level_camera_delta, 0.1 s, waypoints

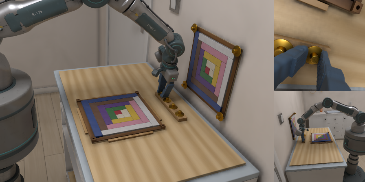R 152 603 1098, -9 97 22, -36 -24 90, 22. Base. Camera 1446, 3 49 87, 100 -6 0

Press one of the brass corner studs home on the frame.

R500500500 B501500499
